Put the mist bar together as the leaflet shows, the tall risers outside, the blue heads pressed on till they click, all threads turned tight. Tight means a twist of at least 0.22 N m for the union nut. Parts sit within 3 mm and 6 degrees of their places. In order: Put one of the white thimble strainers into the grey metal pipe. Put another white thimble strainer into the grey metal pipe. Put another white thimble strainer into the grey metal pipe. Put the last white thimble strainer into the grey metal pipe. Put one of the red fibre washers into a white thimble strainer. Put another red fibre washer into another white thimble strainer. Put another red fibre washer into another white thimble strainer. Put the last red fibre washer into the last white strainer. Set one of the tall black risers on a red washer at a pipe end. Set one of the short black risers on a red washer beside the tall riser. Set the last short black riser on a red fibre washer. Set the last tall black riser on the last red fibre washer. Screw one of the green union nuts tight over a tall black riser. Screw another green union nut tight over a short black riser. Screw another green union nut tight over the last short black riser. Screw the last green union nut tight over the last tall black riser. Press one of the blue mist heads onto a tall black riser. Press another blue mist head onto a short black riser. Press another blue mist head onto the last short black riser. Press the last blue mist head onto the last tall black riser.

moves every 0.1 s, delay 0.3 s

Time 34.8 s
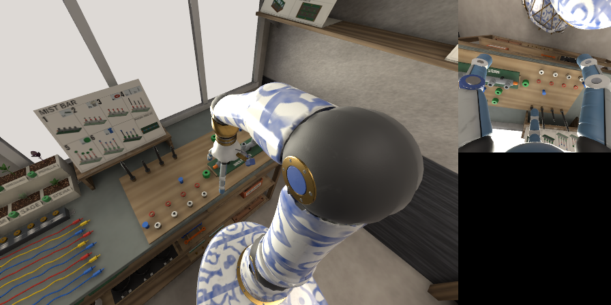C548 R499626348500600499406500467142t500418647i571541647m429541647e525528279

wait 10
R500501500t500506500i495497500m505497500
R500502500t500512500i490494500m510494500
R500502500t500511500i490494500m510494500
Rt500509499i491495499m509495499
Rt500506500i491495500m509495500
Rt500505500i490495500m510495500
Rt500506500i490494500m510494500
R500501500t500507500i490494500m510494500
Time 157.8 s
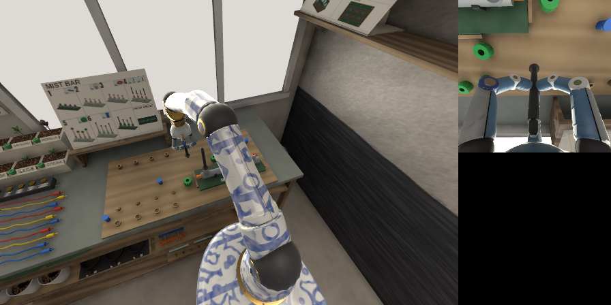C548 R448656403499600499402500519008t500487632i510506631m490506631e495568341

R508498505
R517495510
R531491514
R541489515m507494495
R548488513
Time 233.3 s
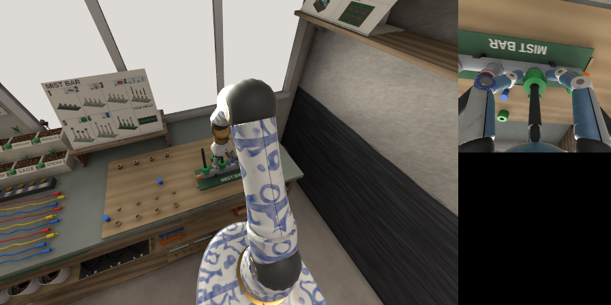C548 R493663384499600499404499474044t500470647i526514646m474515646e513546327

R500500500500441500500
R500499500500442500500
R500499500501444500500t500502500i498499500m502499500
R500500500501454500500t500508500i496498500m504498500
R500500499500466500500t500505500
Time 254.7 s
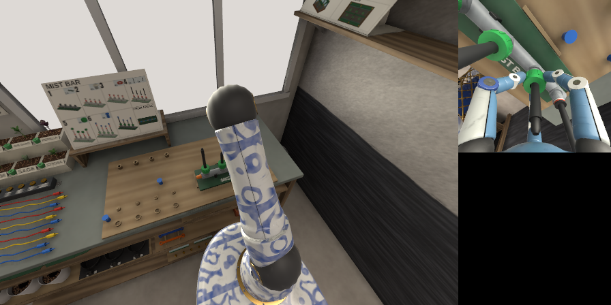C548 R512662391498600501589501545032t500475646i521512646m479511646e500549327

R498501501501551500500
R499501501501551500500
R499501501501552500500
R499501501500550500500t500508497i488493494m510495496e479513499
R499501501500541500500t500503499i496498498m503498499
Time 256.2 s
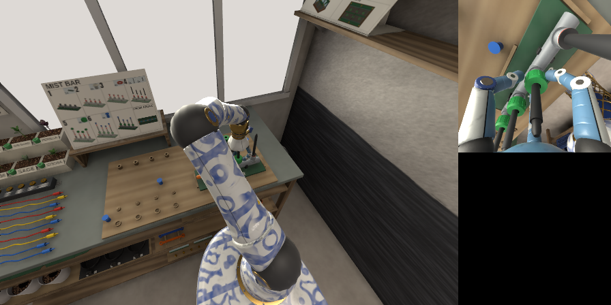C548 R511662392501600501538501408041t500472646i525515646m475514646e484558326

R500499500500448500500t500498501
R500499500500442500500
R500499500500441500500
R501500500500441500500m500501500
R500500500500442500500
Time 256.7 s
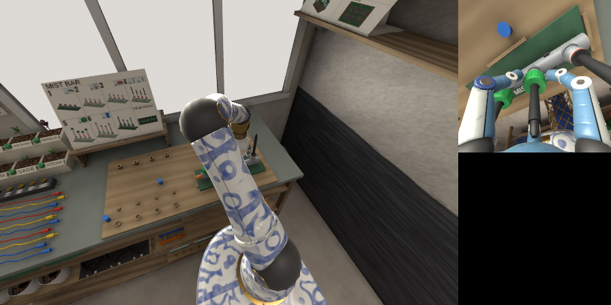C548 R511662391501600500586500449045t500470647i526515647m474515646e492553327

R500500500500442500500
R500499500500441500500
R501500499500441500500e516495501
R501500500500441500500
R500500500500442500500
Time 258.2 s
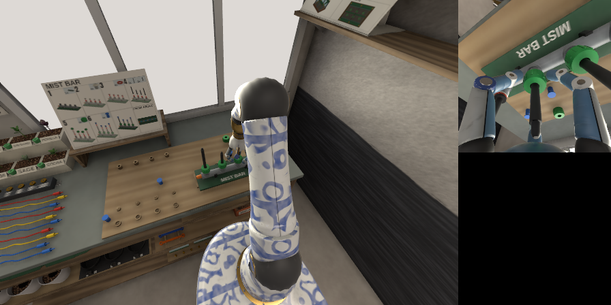C548 R512662391499600500411499545045t500469647i526516647m474516646e520546330

R500500500500444500500t500503500i498498500m502499500
R499500500500454500500t500505500i496497500m504497500e508501501
R499500500500466500500t500505500
R499500500500481500500t500505500i499499500m504497500
Rt500505500i501500500m504498500
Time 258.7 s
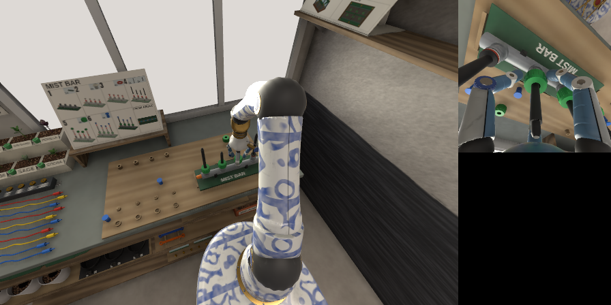C548 R511662392499600499416499446043t500471647i526515647m475515646e527547331

Rt500502500i499499500m502499500
Rt500504498i493496497m504498498
R501499500500502500500t500507497i488493496m508495496
R501499499500512500500t500509496i486492494m511493495
R501499498500525500500i487493495m510494495
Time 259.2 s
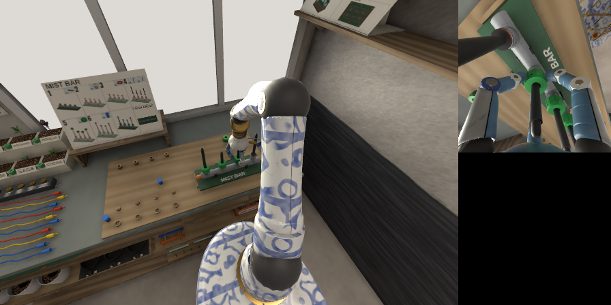C548 R511662392500600499431499428036t500476647i525514647m479513647e528547331

R501499498500540500500
R501499498500552500500t500509496m512494495
R501499499500558500500t500510496i487492494m514493494
R501499499500559500500t500512495i486491493m516492493
R500499499500559500500i485490493m517492492
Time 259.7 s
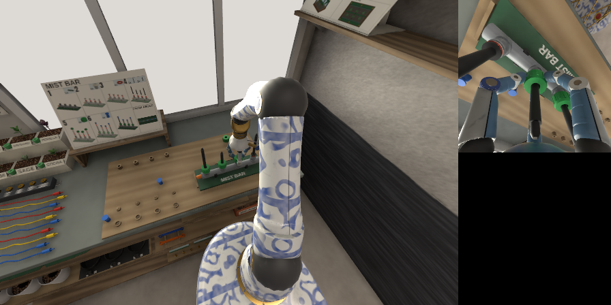C548 R512662391499600499407499463033t500477646i522513646m479511646e524546330

R500499499500559500500
R500499499500559500500
R500499499500559500500
R499499499500559500500
R499499499500558500500
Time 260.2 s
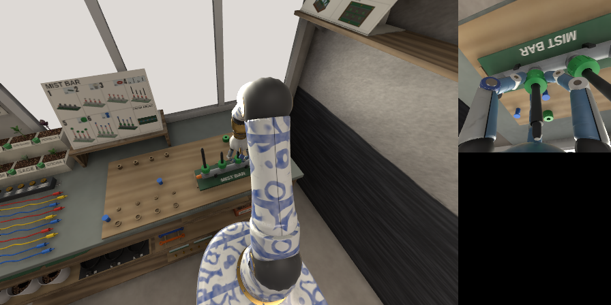C548 R512662391499600500423500564032t500477646i522513646m479512646e516546329

R499499499501558500500e480502496
R499499500501559500500
R499499500500559500500
R499499500500559500500
R499499501500558500500
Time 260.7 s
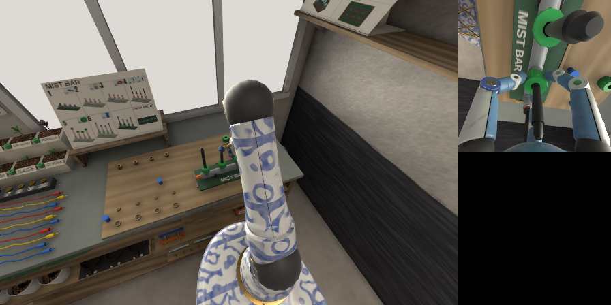C548 R512662391500600500519500598032t500477646i523513646m480512646e507547327

R500499501500558500500
R500499501501558500500
R500499501501559500500
R500499501500559500500
R501499501500559500500
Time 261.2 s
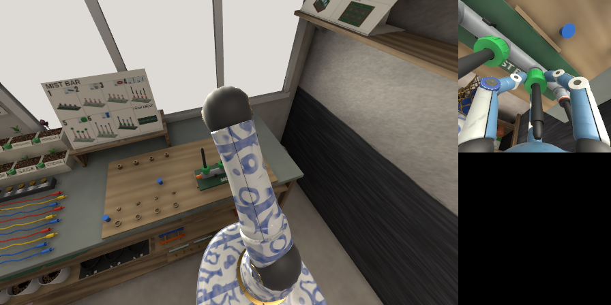C548 R511662391500600500598500520032t500477646i522513646m479512646e498550327

R501499501500559500500i484492493m515491493e478513499
R501499501500556500500t500509496i488494495m512493495
R501499501500547499500t500503499i496498499m504498499
R501499500500534499500t500499500i501500500m500501500
R501499500500518500500t500499500i502500500m500501500
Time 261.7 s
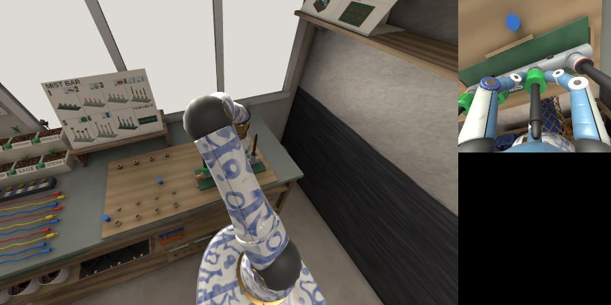C548 R511662391500600500572500431032t500477646i522513646m479512646e488556326

Rt500498500i502501500m499501500
R501500500500501500500t500498500i502501500m498501500
Rt500496500i503502500m497501499
Ri502501500m497501499
R500500500499494500500
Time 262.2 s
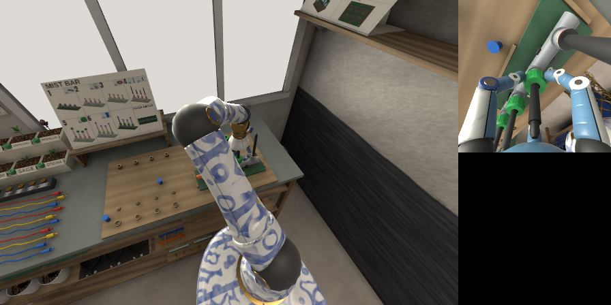C548 R511662391500600500538500408038t500474647i524514647m477514647e485558326

R500500499500483500500t500498500m499501500
R500500499500469500500
R500500499500455500500
R500499500500445500500m499500501
R500499500500442500500
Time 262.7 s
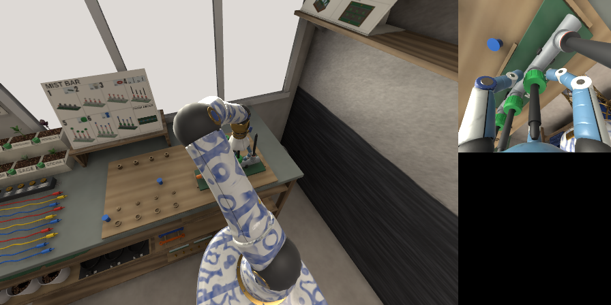C548 R511662391501600500559499419044t500470647i527515647m474515646e487556326

R500500499500442500500
R500500499500442500500
R500499500500441500500
R501499500500441500500
R501500500500441500500
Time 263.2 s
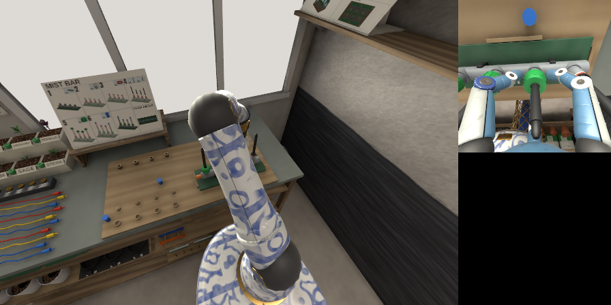C548 R511662391501600500600499498045t500469647i527515647m473515647e497551327

R501500500500441500500
R500499500500442500500
R500499500500441500500e515496502
R501500500500441500500
R501500500499442500500
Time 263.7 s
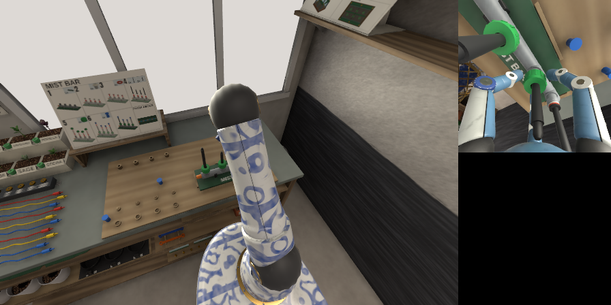C548 R512662391500600501549499587045t500469647i527515647m473515647e507547327

R501500500499442500500
R500500500500441500500
R500500500500441500500
R500499500500442500500
R500500500500442500500
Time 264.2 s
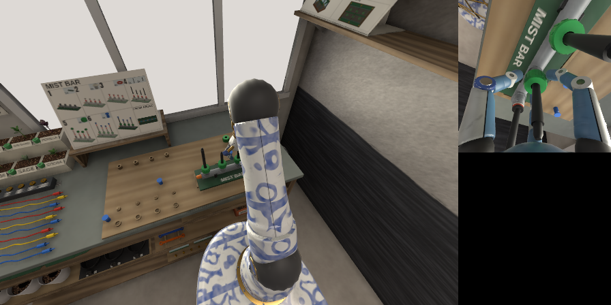C548 R512662391499600500448500585045t500469647i527515647m473515647e515546329

R500500500500442500500
R500500501500441499500
R500500501500441500500
R500500500500447500500t500505500i495498500m505498500
R500500500500459500500
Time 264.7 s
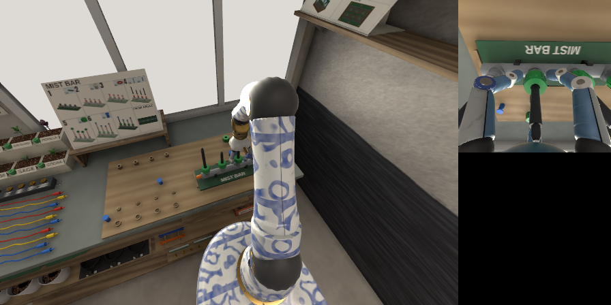C548 R512662391499600499400499495045t500469647i527515647m473515647e524547330

R499500500500472500500t500505500i495498500m505497500
R500500500500487500500t500505500i495497500m505497500
Rt500502499i497497498m504498498
R500500500500500500500t500507497i490493495m511495495
R500500500t500512495i485490492m517492492
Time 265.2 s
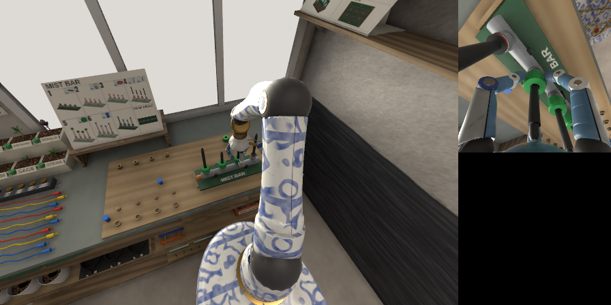C548 R512662391500600499431499428037t500474647i523514647m477513647e529547331

R500499500500505500500t500517492i478487488m524488488
R500499500500517500500t500520491i474485485m527486485
R500499499500531500500
R501499499500546500500t500519491e485498497
R501499499500555500500i473487485m525485485
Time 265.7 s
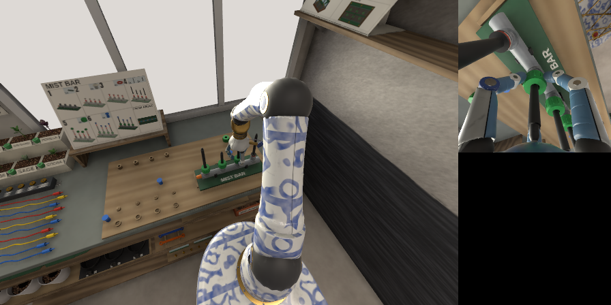C548 R512662391500600499427499432033t500476646i522512646m478512646e528547331

R500499499500558500500
R501499499500558500500
R501499499500559500500
R500499499500559500500
R500499499500559500500
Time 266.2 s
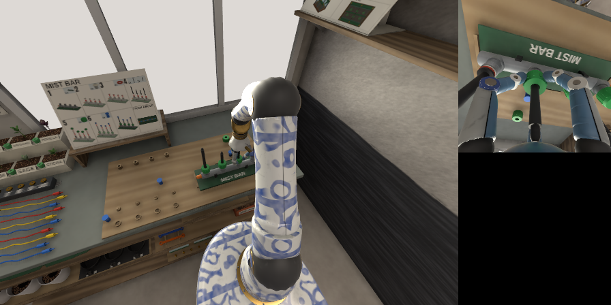C548 R512663391499600499401499514032t500477646i522512646m479513646e520546330

R500499499500558500500
R500499499500559500500
R500499499500559500500i472487484
R500499500500559500500
R500499500500558500500e479503497
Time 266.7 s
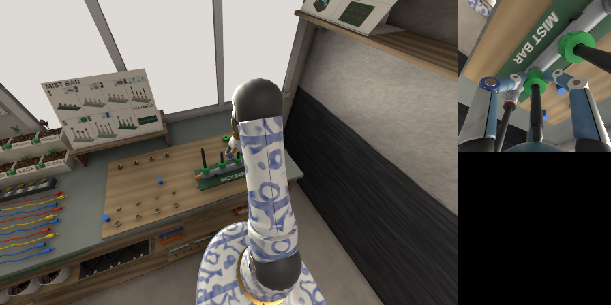C548 R512663391499600500464500593032t500477646i522512646m479513646e512547328

R500499500500558500500
R500499500500559500500
R500499500500559500500
R500499500500559500500i472488484m525484485
R500499500500559499500
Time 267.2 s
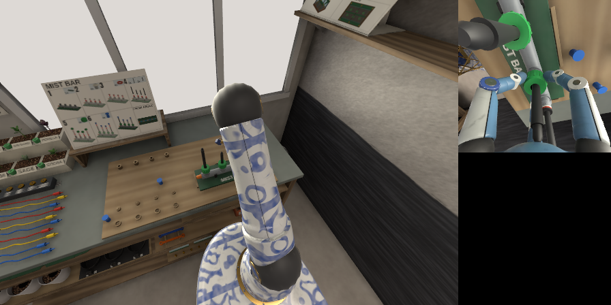C548 R511663391499600500573500569032t500477646i522512646m479513646e502549328

R500499500500558499500
R501499500500558500500
R501499500500559500500
R501499500500559500500
R500499500500554499500t500511496i484493493m515491493
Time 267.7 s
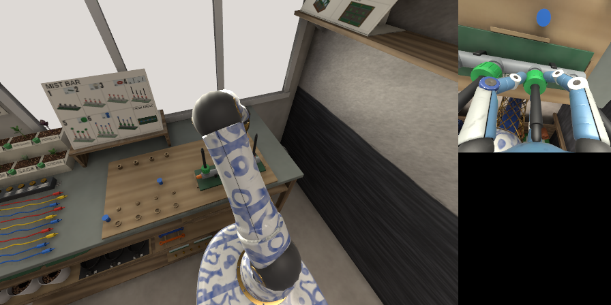C548 R511663391500600500598500480032t500477646i521512646m479512646e493553327

R500499499500542500500t500501500i498499500m502499500e483511498
R500499500500527500500t500499500i501500500m500501500
R500500500500513500500t500499500i501501500m499501500
Rt500499499i501502499m498500499
Rt500498499m498500499
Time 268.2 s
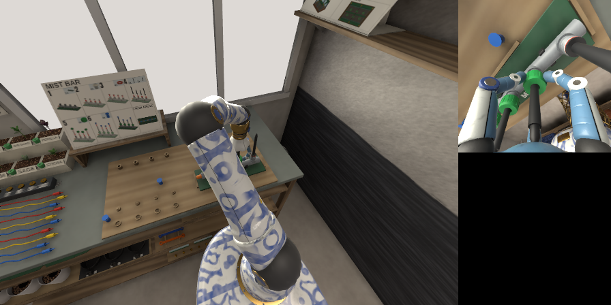C548 R511663391500600499541499409035t500475647i523512647m478513647e485558327

Rt500496500i502502500m497501500
Rt500497500
R500499500500491500500i502501500
R500499499500479500500t500499500
R501500499500464500500t500499501m499501500
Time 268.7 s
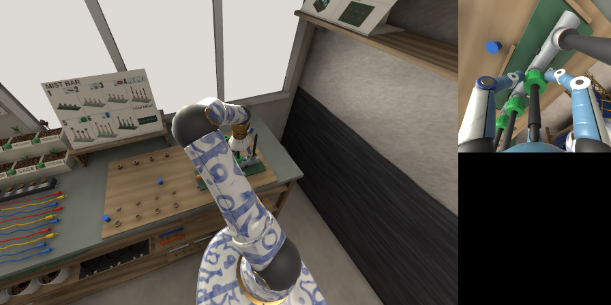C548 R511663391500600499538499407041t500472646i525514646m475514646e484559327

R500500500500450500500t500499501
R500500500500442500500
R500500499501440500500
R500499499501440500500
R500499500500441500500
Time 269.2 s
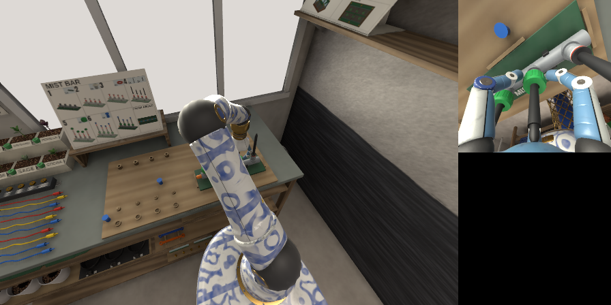C548 R511663391500600500584499445045t500470647i526515646m474516647e491554327

R501499500500440500500
R501500500500440500500
R501500499500440500500
R500500500500440500500
R500499500500440500500
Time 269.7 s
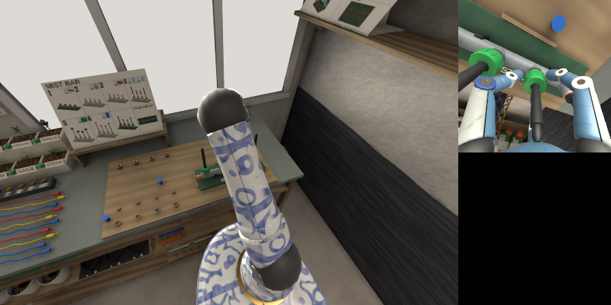C548 R512663391500600501587500549045t500470647i526515646m474516647e502549327

R501499500500441500500
R501500500500441500500
R500500500500441500500
R500500500500440499500
R500499501500440499500e512500503
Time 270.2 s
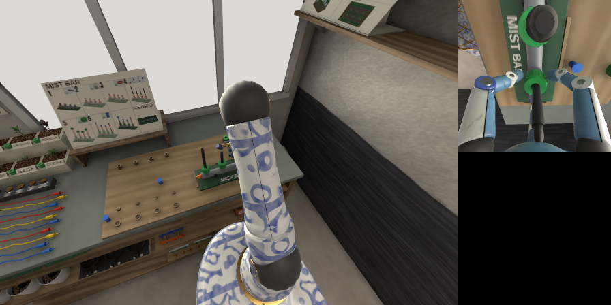C548 R512663391499600501497499600045t500470647i526515646m474516647e512547328

R500500501499440500500
R500500500499440500500
R501500500500440500500
R500500500500440500500
R500500500500441500500
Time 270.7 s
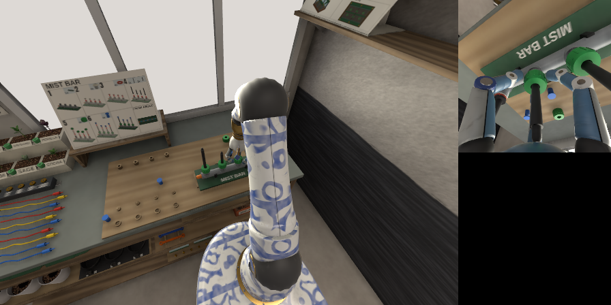C548 R512663391499600499410499544045t500470647i526515646m474516647e519547330

R500500500500441500500t500502500m501499500
R500500500500449500500t500505500i495497501m504497500
R500500500500461500500t500505500i492496501
R499500500500477500500t500505500i496498500m504497500
Rt500505500i496497500m505497500
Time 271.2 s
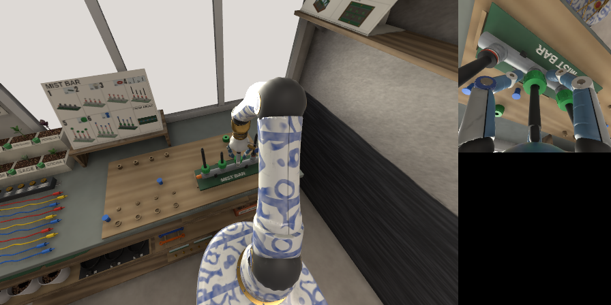C548 R512663391499600499419499441044t500471647i526515646m474515647e528547331

Rt500506498i492495497m507496498
R500500500500500500500t500513494i483489491m516492492
Rt500515493i481488489m518491490
Rt500514494i482489490m518491491
R500498500500508500500t500514494i481489490
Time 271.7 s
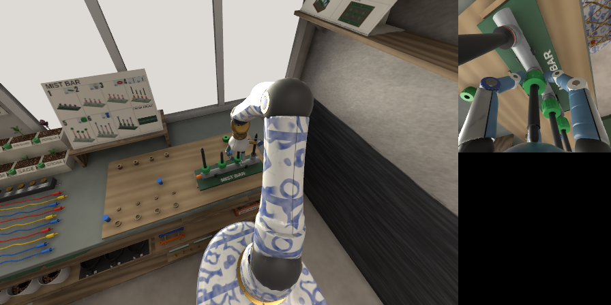C548 R512663391500600499439499421034t500475647i521513647m477512647e529548331

R500498501500519500500i481488490m518491491
R500498501500534500500t500515493m519490490
R500498500501546500500t500517492i477487487m521487488
R501498500501553500500t500519491i474486485m523485487
R501498500500555500500t500520490i472485483m524484485
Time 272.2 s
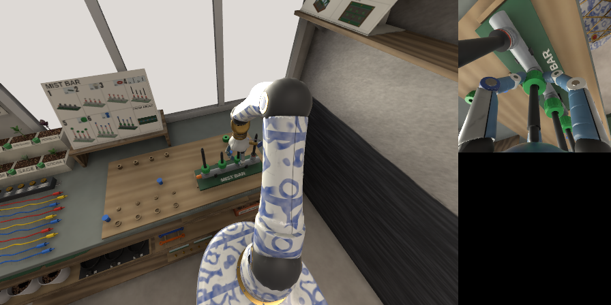C548 R512663391500600499425499433032t500476646i521511647m479513646e527547331

R501498500500555500500
R501498500500554500500e483498496
R501498500500555500500
R501498500500555500500
R501498499501555500500
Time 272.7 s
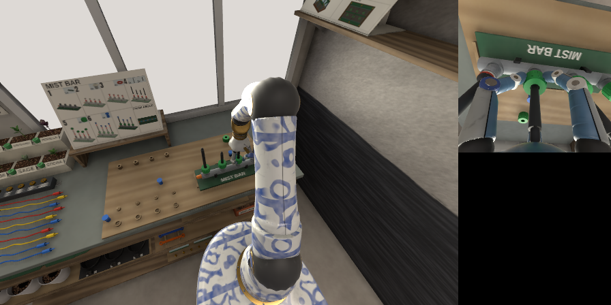C548 R512663391499600499405499533031t500477646i521512647m479513646e520547330

R500498499501555500500
R501498499500554500500
R501498500500554500500
R501498500500548500500
R500498499500537500500
